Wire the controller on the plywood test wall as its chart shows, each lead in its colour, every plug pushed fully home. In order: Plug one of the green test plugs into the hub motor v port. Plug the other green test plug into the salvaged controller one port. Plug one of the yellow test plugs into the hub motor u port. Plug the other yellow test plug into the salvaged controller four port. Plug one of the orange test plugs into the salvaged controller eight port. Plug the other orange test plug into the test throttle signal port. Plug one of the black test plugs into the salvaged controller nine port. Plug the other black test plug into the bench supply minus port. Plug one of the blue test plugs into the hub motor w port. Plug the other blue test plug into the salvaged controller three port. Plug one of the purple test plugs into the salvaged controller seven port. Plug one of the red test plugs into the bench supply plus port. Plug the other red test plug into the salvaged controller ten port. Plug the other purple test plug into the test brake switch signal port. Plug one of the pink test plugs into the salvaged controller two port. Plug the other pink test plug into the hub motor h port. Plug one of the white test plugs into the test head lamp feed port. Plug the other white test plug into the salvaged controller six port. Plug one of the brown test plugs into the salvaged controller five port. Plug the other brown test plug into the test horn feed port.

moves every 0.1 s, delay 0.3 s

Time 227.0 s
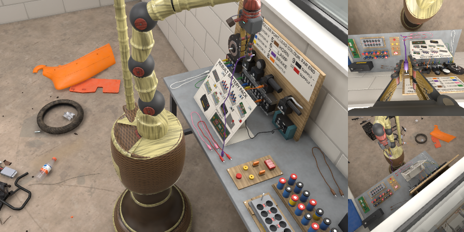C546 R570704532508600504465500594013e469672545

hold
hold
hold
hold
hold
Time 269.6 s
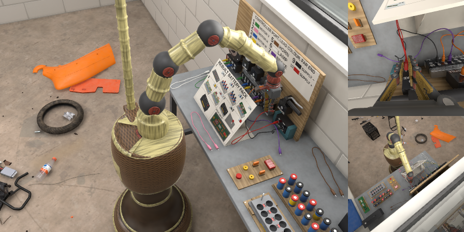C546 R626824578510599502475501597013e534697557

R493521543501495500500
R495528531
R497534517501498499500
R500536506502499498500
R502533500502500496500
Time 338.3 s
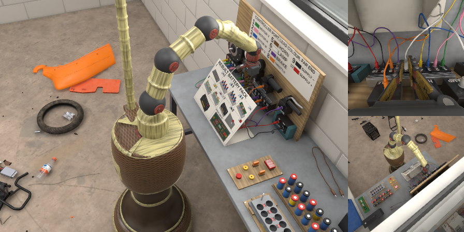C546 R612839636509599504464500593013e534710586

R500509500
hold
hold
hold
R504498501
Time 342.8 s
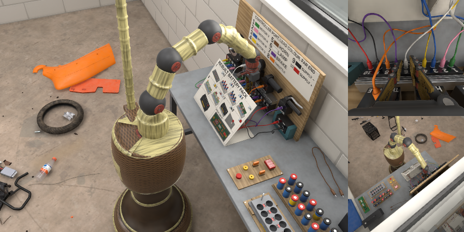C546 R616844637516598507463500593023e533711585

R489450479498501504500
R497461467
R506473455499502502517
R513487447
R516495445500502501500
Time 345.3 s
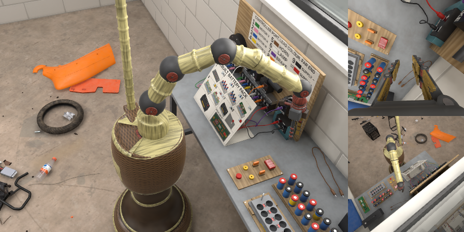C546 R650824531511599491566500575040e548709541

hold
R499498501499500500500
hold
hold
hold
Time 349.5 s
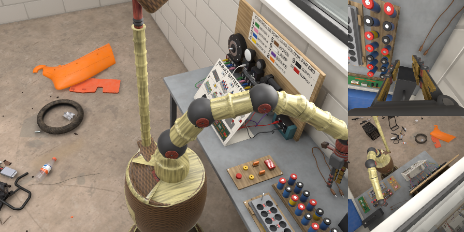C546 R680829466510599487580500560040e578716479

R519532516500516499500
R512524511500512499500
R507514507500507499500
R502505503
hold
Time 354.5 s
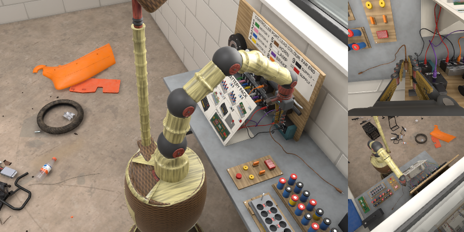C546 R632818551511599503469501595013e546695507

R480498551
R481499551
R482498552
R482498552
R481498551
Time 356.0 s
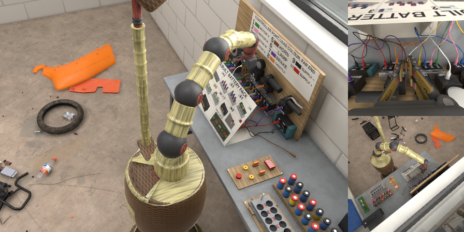C546 R605822633510599503463501593013e542712548

R506538505502500498500
R505535501502500497500
R504530500502500496500
R505523500502500496500
R504517499502500496500
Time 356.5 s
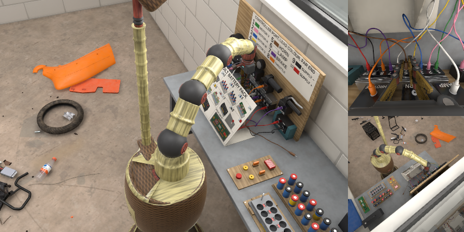C546 R608842644510599504463500593013e547729560

R503508499
hold
hold
R499498498
hold
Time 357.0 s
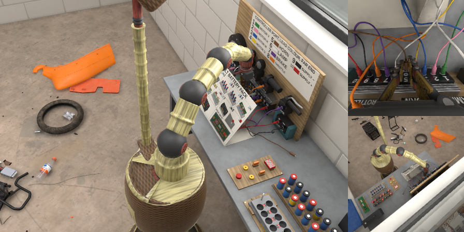C546 R610852645516599506463500593013e548734562

hold
R500498497
R500498496
hold
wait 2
R503499500
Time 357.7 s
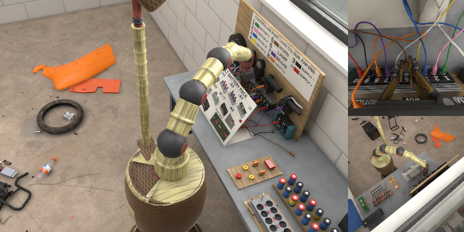C546 R610852644516599506463500593013e548734562

R506498502
R507498502
R507497502
R507498501
R508498502
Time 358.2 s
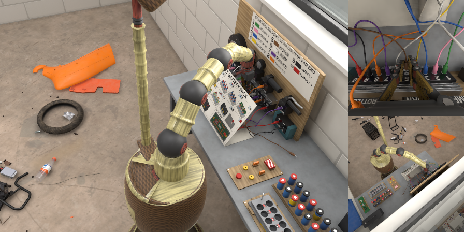C546 R612852645515599506463500593013e549736562

R509497502
R510497503501500499500
R511497503
R513496504
hold
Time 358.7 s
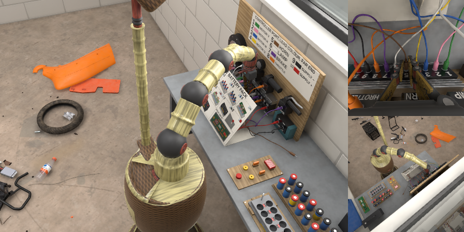C546 R615852646515599506463500593013e551738563

hold
R504497501
R500498499
R499498499
hold
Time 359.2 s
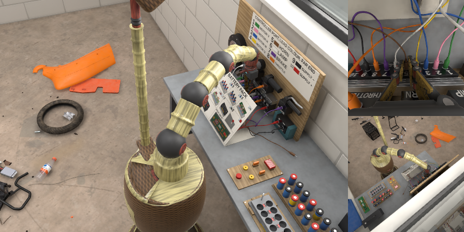C546 R616852646514599505463500593013e553741564

hold
R499497498500500500500
hold
hold
hold
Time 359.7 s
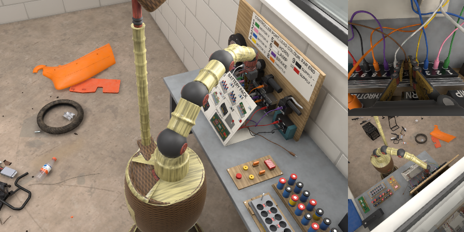C546 R616852646515599506463500593013e552739563

R499497498500500500510
hold
hold
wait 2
R499498499
hold
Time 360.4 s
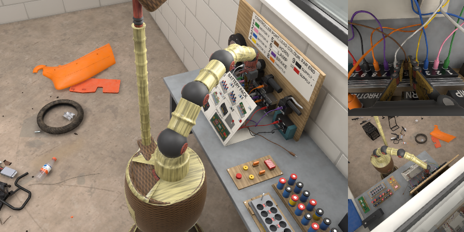C546 R616852646515599506463500593014e552738563

hold
hold
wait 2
R497492498501500499500
R494485496500501498500
R490472495500503499500
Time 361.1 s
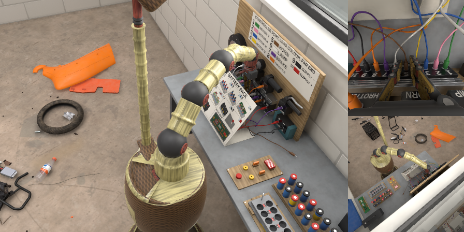C546 R616852646515599506463500593023e551738563

R488462494500505500500
R490452494500510501500
R491448492499515501517
R489448486499516501500
R486453477499514501500
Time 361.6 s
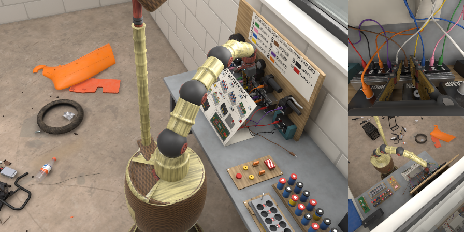C546 R613842645517598506467500594023e548730560

R490464463500512501500
R498474452500512501500
R508485446499511501500
R514492446499511501500
R517498447499511501500
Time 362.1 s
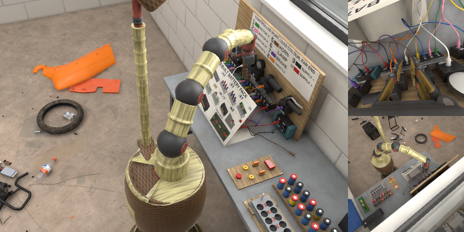C546 R607818633516599502493499600029e540711547

R517499447499510501500
R517498446499510501500
R517497446499510501500
R517497446499510501500
R517498446499510500500
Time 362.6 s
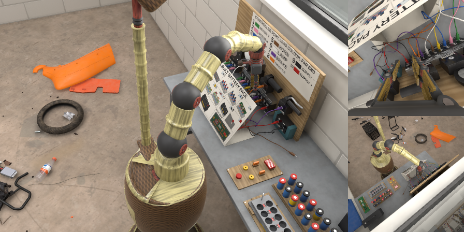C546 R613815608515599499510499599040e541703536

R518500447499510500500
R521501449500510500500
R524503450500510500500
R527505452499510500500
R530509455499510501500
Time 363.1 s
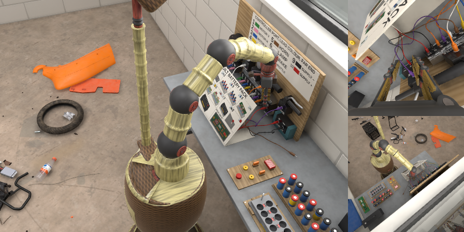C546 R624816578513599496530499595040e543697520

R534511458499510501500
R536514461500510500500
R537516463500510499500
R535520465500511500500
R533524468500512500500
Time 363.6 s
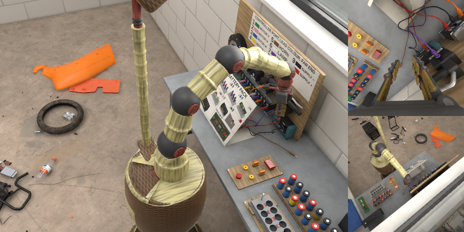C546 R637820556511599494545500589040e551700514

R528533474500512499500
R522539480500512499500
R512543488500512499500
R505542494500511499500
R501533498500508499500
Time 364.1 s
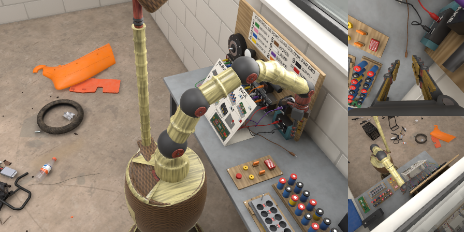C546 R655832539509599493562500578040e566710510

R499521499500505499500
R499508500
hold
hold
R499499499
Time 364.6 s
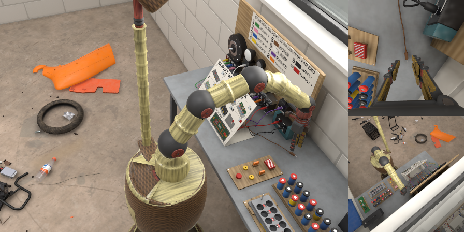C546 R659852536507599491575500566040e574721512

hold
hold
hold
hold
R499499500
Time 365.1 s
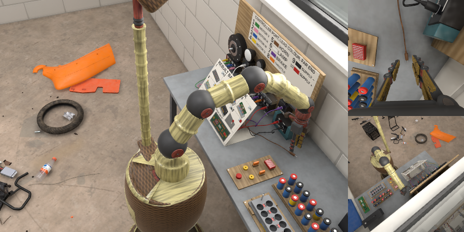C546 R659852536508599491575500566040e575721512

hold
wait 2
R499505500500499500486
R498513501500497500500
R496524502501495501500
R497528503501495500500
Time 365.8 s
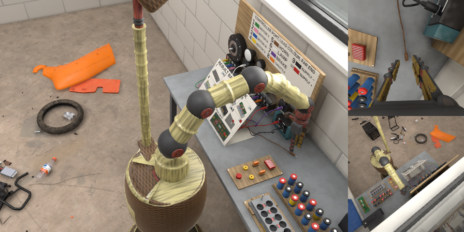C546 R659853536508599491575500566040e575721512

R497525501
R499515500
R499506499
hold
hold
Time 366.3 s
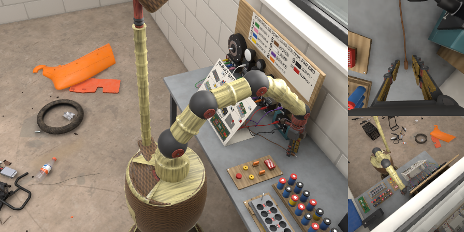C546 R658865538508599492571500571040e578728514

R498503497499499501474
hold
hold
R496502497
hold
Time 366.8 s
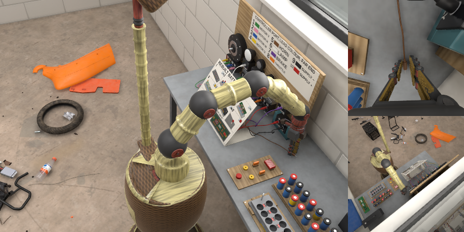C546 R659866538509599493570499571018e578728514

hold
hold
hold
R497495497
R497487497
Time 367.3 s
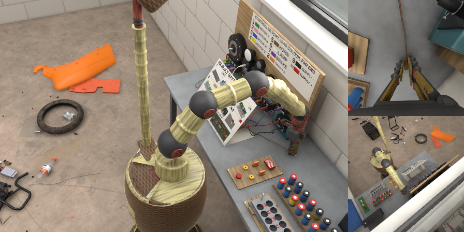C546 R659866538508599493570499571013e578728514

R497471498500497500500
R494458499500492500500
R489449498500485500500
R484447497500479501500
R480448500500475501500
R478450505500473501500
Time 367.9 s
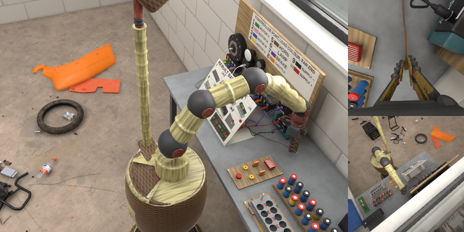C546 R657856537509599493566499575013e574721512

R474455512500472501500
R470460519500471501500
R466467526500471501500
R465471532500472501500
R467477536500475501500
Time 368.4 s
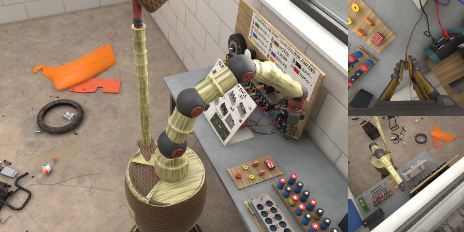C546 R647831539511599497527500596013e558703508

R469481540500479501500
R471485543501484501500
R474489546501488501500
R476493548501493501500
R479496549500496501500
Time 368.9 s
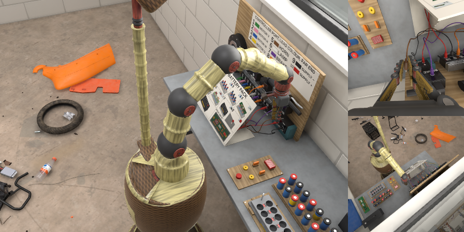C546 R630817557511599501481501598013e544695511

R480497550
R480498550501498500500
R480498549501498500500
R480497548501498500500
R480497549501498500500
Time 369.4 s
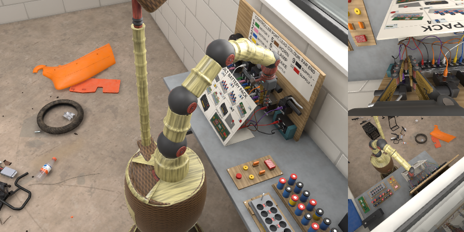C546 R618814583510599502469501595013e541696521

R481498550
R481499549501498500500
R483500549
R486502547
R490506546501499500500
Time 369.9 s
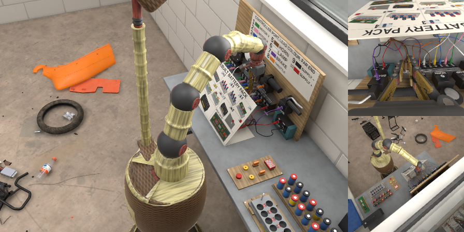C546 R609814610510599503466501594013e540702535

R496511544
R501515541502499500500
R507517536502499499500
R510516531
R511513520
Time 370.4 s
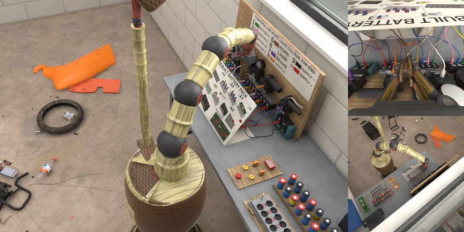C546 R603817636510599503464501593013e541713551

R511509509
R507503501
hold
hold
hold
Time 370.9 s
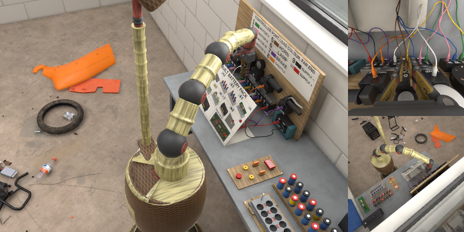C546 R608826650511599504463500593013e546727561

R500499499
hold
hold
hold
R503498499
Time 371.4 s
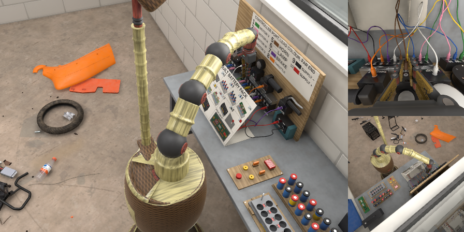C546 R608826650511599504463500593013e546728561

R507499501
R508499502
R507499502
R506498501
R507497501
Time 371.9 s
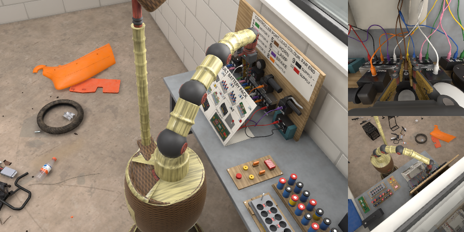C546 R610826650511599504463500593013e547729562

R509497502
R510497503
R512497504
R514496505
R512496504
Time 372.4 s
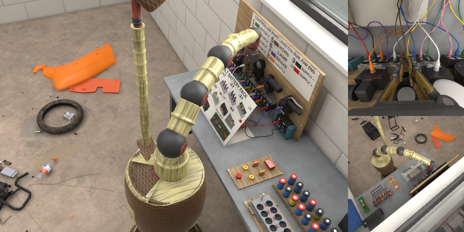C546 R613826652510599503463500593013e550734564

hold
R505497501
R501498500
R500498499
hold
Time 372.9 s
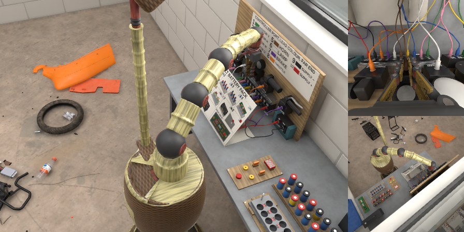C546 R614826652508600502463501593013e552737565

hold
R498497498500500500500
hold
hold
hold
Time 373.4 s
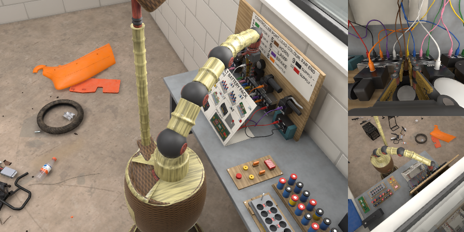C546 R614826652510599504463500593013e550734564

R498497498501500500510
hold
hold
hold
R498497498
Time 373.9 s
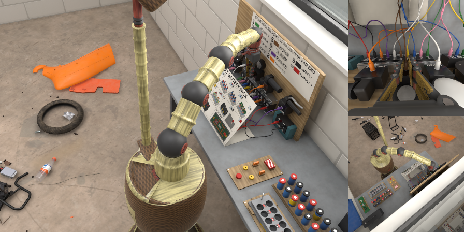C546 R614826652510599504463500593013e550733563

R499498498
hold
hold
hold
hold
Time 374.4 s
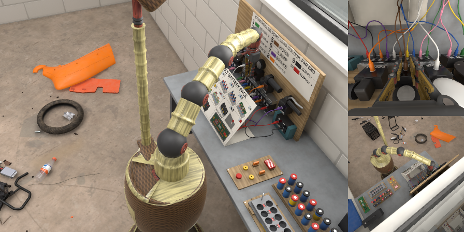C546 R614826652510599504463500593023e550733563

hold
hold
R499498498500500499500
R499497498
R499497498500500499500
hold
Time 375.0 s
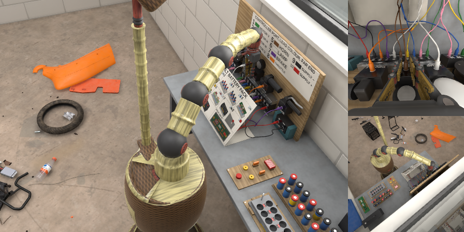C546 R614826652510599504463500593023e550733563

hold
R497493497
R493486496
R486475493
R480466491
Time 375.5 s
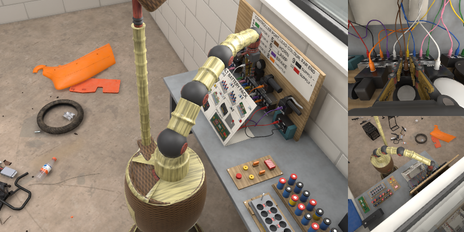C546 R614826652511599504463500593023e550732563

R479456490500501502500
R481450489499501503500
R482448488498501504500
R481449486498501504540
R477453481498501504540
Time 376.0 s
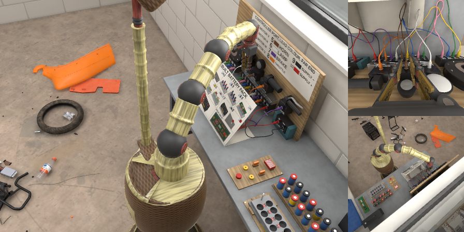C546 R605808648509599504464500593023e543719557

R472457476498501503540
R468460472498500503540
R466464469499500503540
R468468470499500503540
R471471473498500503533
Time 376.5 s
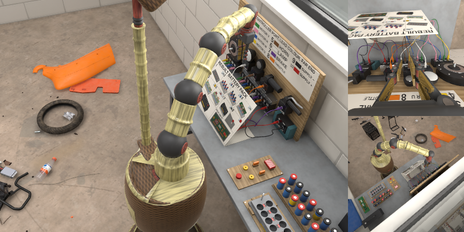C546 R594787640505600502465500594026e537707550

R478478480
R486486487
R493494493
hold
hold
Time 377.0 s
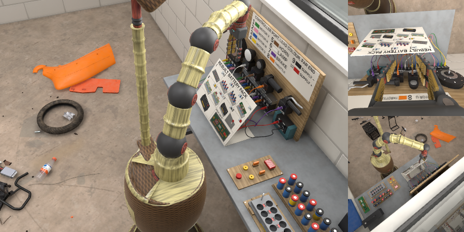C546 R579773627501600501465500594070e526693536

hold
R499497498
hold
hold
hold
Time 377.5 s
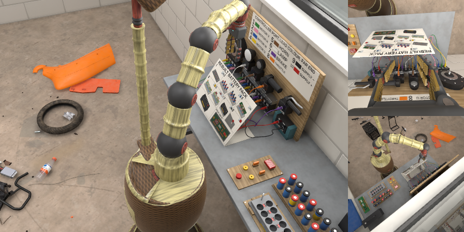C546 R579772626501600500465500594070e526693535

hold
hold
hold
hold
hold
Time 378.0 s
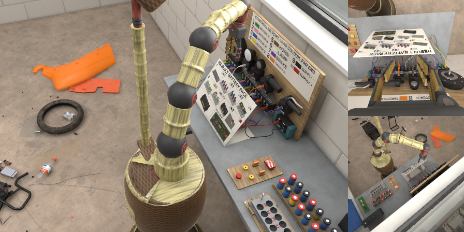C546 R579772627501600500465500594070e526693536

hold
hold
hold
hold
hold
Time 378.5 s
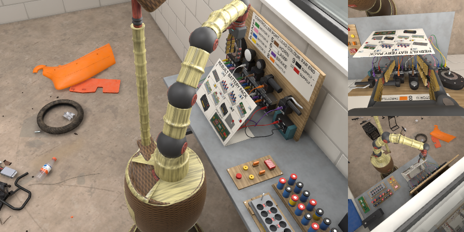C546 R579772626501600500465500594070e526693536

done
